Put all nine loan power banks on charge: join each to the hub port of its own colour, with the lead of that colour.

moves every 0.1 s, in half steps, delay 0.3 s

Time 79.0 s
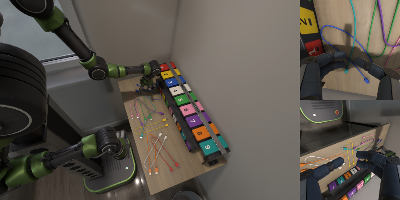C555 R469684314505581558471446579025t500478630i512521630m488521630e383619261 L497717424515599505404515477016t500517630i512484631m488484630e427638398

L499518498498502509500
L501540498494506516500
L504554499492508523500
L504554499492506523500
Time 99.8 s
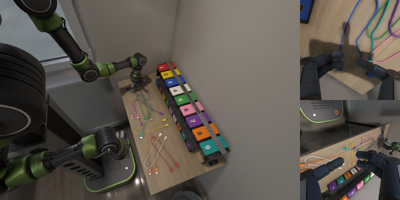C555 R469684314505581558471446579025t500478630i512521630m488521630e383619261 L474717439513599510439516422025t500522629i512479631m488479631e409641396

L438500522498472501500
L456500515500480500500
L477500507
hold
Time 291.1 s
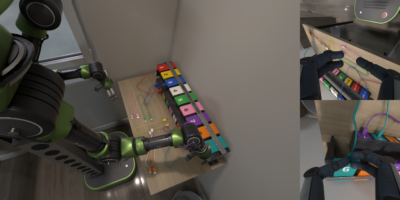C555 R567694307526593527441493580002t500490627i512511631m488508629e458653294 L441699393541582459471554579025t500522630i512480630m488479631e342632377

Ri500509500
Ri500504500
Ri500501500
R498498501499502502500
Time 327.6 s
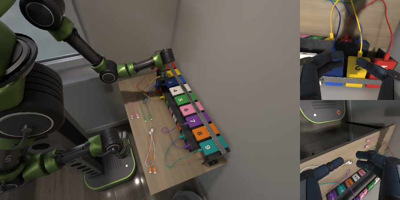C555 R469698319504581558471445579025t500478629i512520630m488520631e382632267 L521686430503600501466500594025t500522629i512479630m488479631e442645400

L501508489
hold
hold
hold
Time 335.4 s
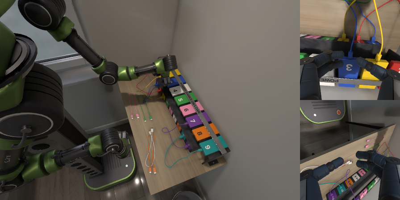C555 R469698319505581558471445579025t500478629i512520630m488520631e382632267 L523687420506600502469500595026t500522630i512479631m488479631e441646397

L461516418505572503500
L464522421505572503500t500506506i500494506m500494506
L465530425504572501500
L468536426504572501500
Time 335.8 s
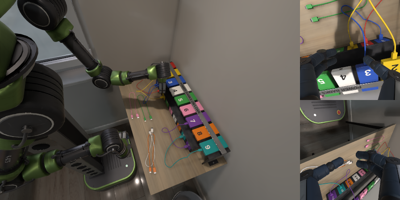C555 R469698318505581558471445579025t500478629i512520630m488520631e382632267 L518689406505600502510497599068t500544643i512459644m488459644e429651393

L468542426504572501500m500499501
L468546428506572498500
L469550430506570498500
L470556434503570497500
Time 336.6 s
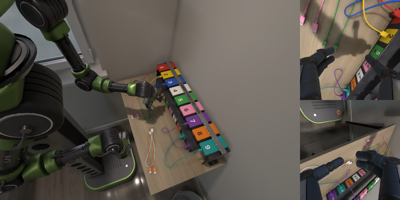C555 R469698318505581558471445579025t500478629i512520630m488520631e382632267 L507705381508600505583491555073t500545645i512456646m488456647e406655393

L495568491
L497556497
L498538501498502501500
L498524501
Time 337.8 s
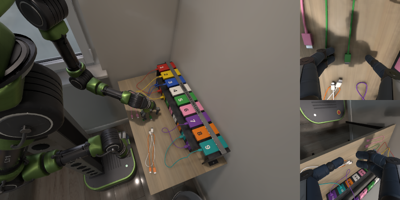C555 R469698318505581558471445579025t500478629i512520630m488520631e382632267 L500723374510599504594490532072t500545645i512456646m488456647e398655395

L502486499497500505500t500489489i500511490m500510489
L504486501498500507500t500489495i500510496m500510496
L502486501498500507500t500489499i500510499m500510499
L502486501498500507500t500494500i500506500m500505500
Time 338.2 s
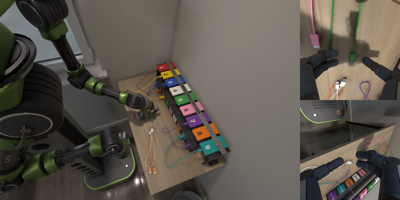C555 R468698318505581558471445579025t500478629i512520630m488520631e382632267 L498722374508600503594491532046t500533631i512469632m488469632e397655396

L502484501498500507500t500495500i500504500m500505500
L502486501498500507500t500498499i500502499m500502499
L502486501498500507500t500498500i500502500m500502500
L502488501498500507500
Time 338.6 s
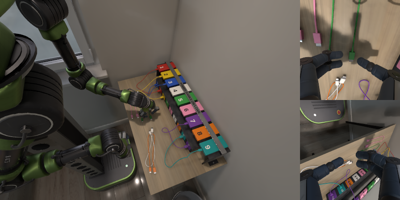C555 R469698318505581558471445579025t500478629i512520630m488520631e382632267 L499719374504600502595496532029t500523630i512478631m488477631e399655395

L502490501
hold
hold
hold
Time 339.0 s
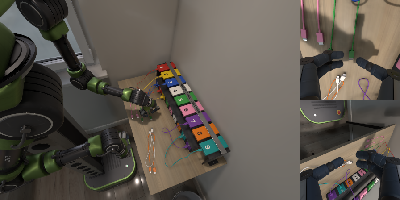C555 R469698318505581558471445579025t500478629i512520630m488520631e382632267 L500717374500600500595500532025t500522630i512479631m488479631e401655394

hold
hold
L500500500
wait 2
L502514501
L504526501
L504538501
L504540501500502500500
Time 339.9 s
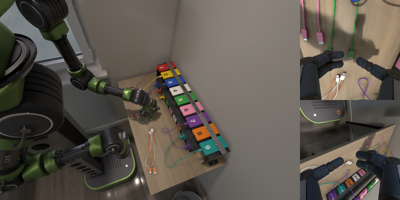C555 R469698318505581558471445579025t500478629i512520630m488520631e382632267 L500718374500600500595500532025t500522630i512480631m488479631e401655394

L502538501
L500536500
L500530500
L498526501
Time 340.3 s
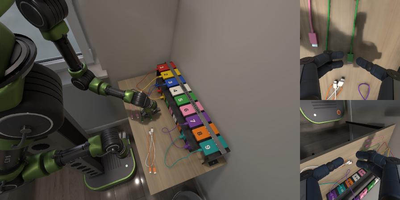C555 R469698318505581558471445579025t500478629i512520630m488520631e382632267 L501724374500600500595500531025t500522630i512480631m488479631e403655394

L500516500
hold
Lt500497501i500504500m500504500
Li500505500m500505500
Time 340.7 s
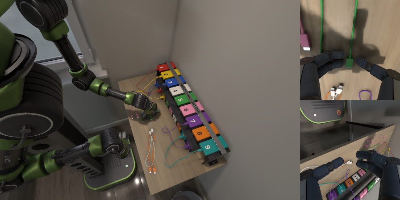C555 R468698318505581558471445579025t500478629i512520630m488520631e382632267 L501728374501600500595499531024t500520628i512480631m488479631e404655394

Lt500496501i500505500
Lt500497501i500505500m500505500
Lt500497501i500505500m500505500
Lt500497501i500505500m500505500
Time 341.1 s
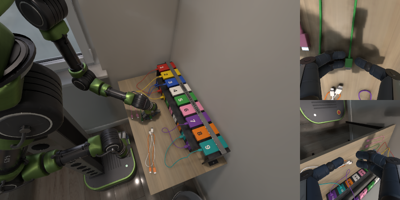C555 R468698318505581558471445579025t500478629i512520630m488520631e382632267 L502728374501600500595499531017t500517628i512484630m488483630e404655394

Lt500502501i500505500m500500501
Lt500502501i500505500m500499500
Li500505500
Li500505500
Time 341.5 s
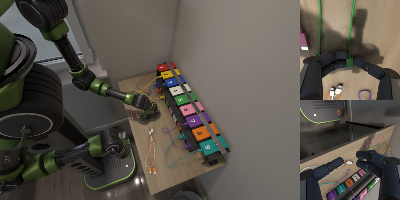C555 R468698318505581558471445579025t500478629i512520630m488520631e382632267 L502728374501600500595499531011t500515628i512489630m488486631e404655393

L494508502i500505500
Li500505500
Lt500502501i500505500
Li500505500
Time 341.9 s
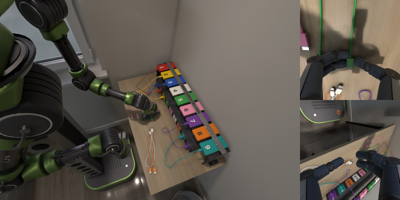C555 R468698318505581558471445579025t500478629i512520630m488520631e382632267 L501728374501600500595499531010t500517628i512493631m488486630e404655394

Li500505500
Li500505500
Lt500500501i500501499m500501500
Lt500497499i500502498m500503499
Li500503498
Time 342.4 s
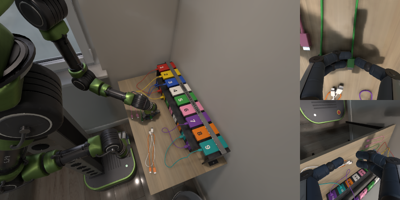C555 R468698318505581558471445579025t500478629i512520630m488520631e382632267 L501728374501600501595499531011t500518628i512495631m488485630e404655394

hold
hold
L496500501i500503499
L496494501
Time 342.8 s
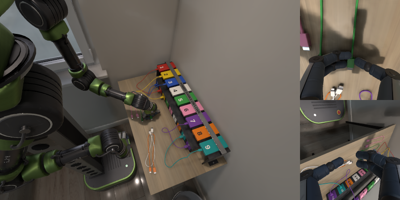C555 R468698318505581558471445579025t500478629i512520630m488520631e382632267 L501729374501600500595499531009t500517627i512495630m488487630e404655394

L497488503
L499480502
L500476500t500499500
L500472500
L509464503500494500500
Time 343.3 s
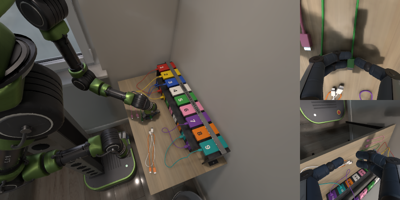C555 R469698318505581558471445579025t500478629i512520630m488520631e382632267 L501727374500600500595500531009t500517628i512495631m488487630e403655394

L519458507500486500500t500498500
L527458513500468500500
L527468515500450500500
L526478517500436500500
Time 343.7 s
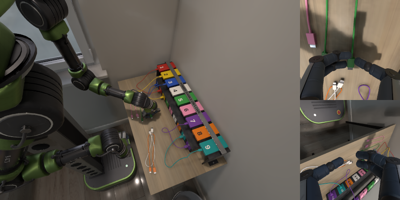C555 R468698318505581558471445579025t500478629i512520630m488520631e382632267 L502722374500600500594500533010t500518628i512495631m488487630e404655394

L523486516500432500500
L521492515500430500500
L519498515500430500500
L517500516500432500500
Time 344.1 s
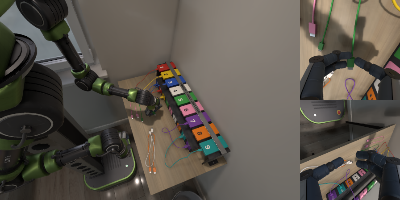C555 R469698318505581558471445579025t500478629i512520630m488520631e382632267 L506717377500600500580500560009t500518629i512495631m488487630e411654391

L517500516500432500500
L515502516500432500500
L515502516500430500500
L513504517500432500500
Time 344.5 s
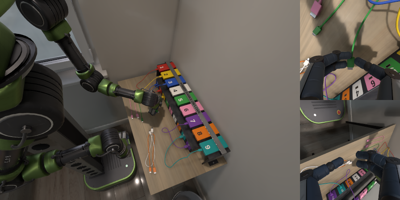C555 R469698318505581558471445579025t500478629i512520630m488520631e382632267 L510716380500600499548500588009t500518629i512495631m488487630e420653389

L515504516500432500500
L516506520498432501500
L520508525498434501500
L525516536498450501500
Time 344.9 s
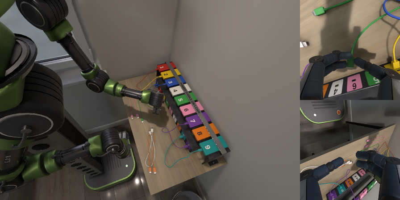C555 R469698318505581558471445579025t500478629i512520630m488520631e382632267 L513717382501600499508501600009t500518629i512495631m488487630e429650387

L531522547498468501500
L529522548498484499500
L523518541
L514512525
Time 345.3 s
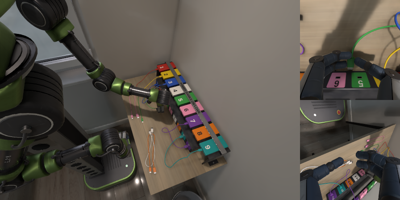C555 R469698318505581558471445579025t500478629i512520630m488520631e382632267 L517719387501600499472502596009t500518629i512495631m488487630e439646388

hold
L501500504
hold
hold
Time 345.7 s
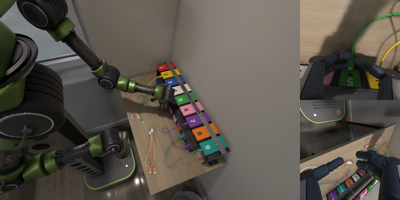C555 R469698319504581558471445579025t500478629i512520630m488520631e382632267 L521723394501600497467503595009t500518629i512495631m488487630e443645389

hold
L502496501507498502500
L509494502511498503500
L511494503511500503500
L509496503
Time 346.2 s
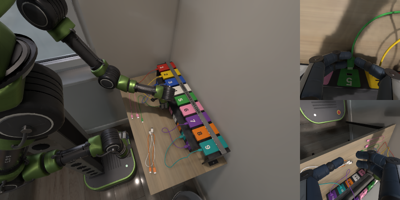C555 R469698318504581558471445579025t500478629i512520630m488520631e382632267 L521723394501600499467502595009t500518629i512495631m488487630e443645389

L507498504
L505498503
L507500502
L507500502
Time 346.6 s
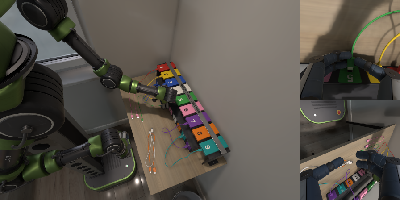C555 R469698318504581558471445579025t500478629i512520630m488520631e382632267 L523722395500600504467497594009t500518629i512495631m488487630e447642388

L507502502
L503500503
L503500503501500498500
L503498503501500496500
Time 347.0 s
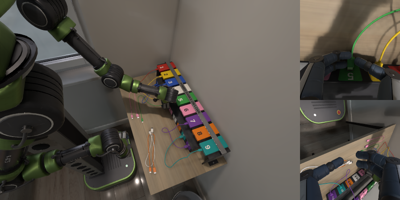C555 R469698318504581558471445579025t500478629i512520630m488520631e382632267 L525722395500600503467497594009t500518629i512495631m488487630e449641388

L505498503503500491500
L507496504504500486500t500497499
L509496503506500484500i500504498
L511496503506500484500m500502499
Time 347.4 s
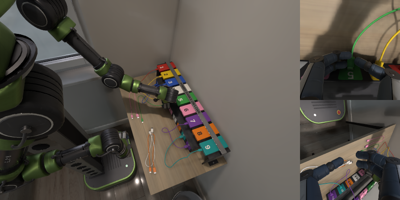C555 R469698318504581558471445579025t500478629i512520630m488520631e382632267 L525722396502600504467497594009t500518629i512495631m488487630e448642388

L511496503506504484500t500497498
L514496504504508486500
L516496504503510489500
L518496505502512493500
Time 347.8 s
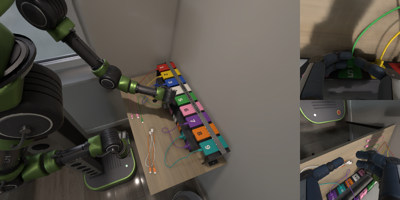C555 R468698318505581558471445579025t500478629i512520630m488520631e382632267 L526722396511599508467496594009t500517629i512495630m488488630e444644388

L518496505
L516496506499508498500
hold
hold
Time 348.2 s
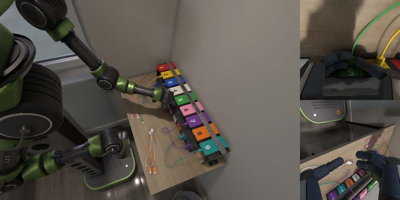C555 R468698318505581558471445579025t500478629i512520630m488520631e382632267 L527722396515599508473496596008t500517629i512495630m488489629e442645388

hold
L509496502
L502496499
L499496498t500498499i500500499m500499500
L498498499t500500501i500493500m500496501
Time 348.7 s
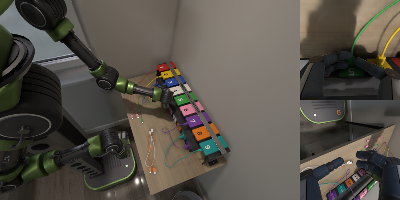C555 R468698318505581558471445579025t500478629i512520630m488520631e382632267 L527722396515599508475496597008t500517628i512495630m488489629e441645388

L498498499t500503501i500487500m500492502
Li500486500
Lt500503501m500495501
Li500495500
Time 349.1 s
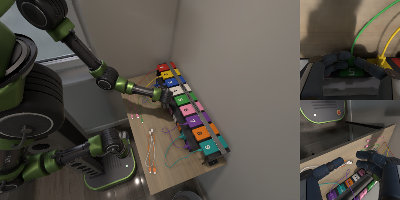C555 R469698319504581558471445579025t500478629i512520630m488520631e382632267 L527722396516598508475497597011t500518629i512492630m488487629e440646388

Li500499500
L498496501t500500499
L496486501497496505500
L494472500494490508500t500501500i500499501m500498500
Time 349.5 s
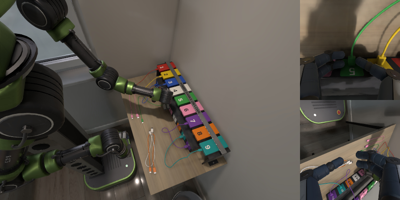C555 R469698318504581558471445579025t500478629i512520630m488520631e382632267 L527722396516598508475497597023t500521630i512480630m488481631e440646388

L494458500491486513500i500499500
L493454498489484514500
L495466497491488511500
L498482499
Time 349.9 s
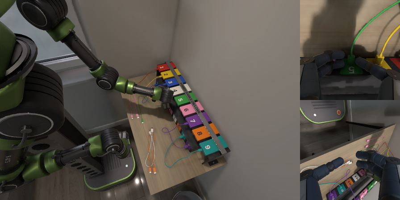C555 R469698318504581558471445579025t500478629i512520630m488520631e382632267 L527719396513599506472498596024t500521629i512480631m488480631e442645388

hold
hold
hold
hold
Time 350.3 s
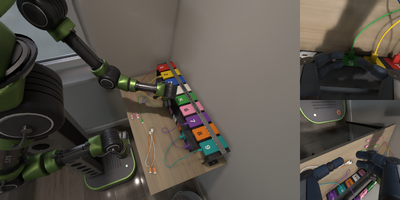C555 R469698318504581558471445579025t500478629i512520630m488520631e382632267 L526714395507600502466501594025t500522630i512480630m488479631e444644389

L477482494502524501500t500504500i500496500m500496500
L457466488503548503500t500512501i500487501m500488501
L436462481505566503500t500520512i500480513m500480512
L429468479505570503500t500520515i500483514m500483514
L425478478505572503500t500514513i500490512
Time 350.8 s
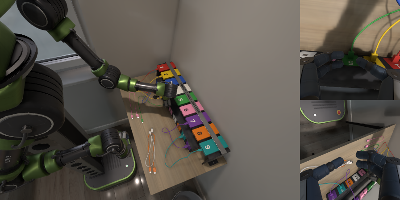C555 R469698318504581558471445579025t500478629i512520630m488520631e382632267 L525713395506600502473500596028t500523630i512478630m488478631e439647389

L426486476505572503500i500494506m500494506
L424492476505570503500
L424496476507570502500
L424498476506570500500
